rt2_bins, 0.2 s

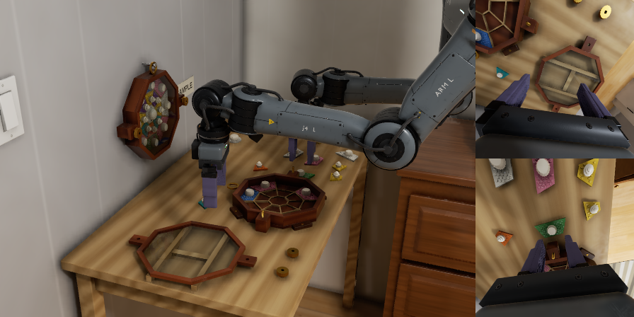R 383 -254 67, -1 0 -100, -97 26 1, 40. L 556 109 138, 0 0 -100, 0 100 0, 94. Base. Camera 341 1192 719, 14 -90 -42, -99 -15 0

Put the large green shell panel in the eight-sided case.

0 129 121 122 127 128 140 146 128 128 128 128 128 128 0 128 128 128
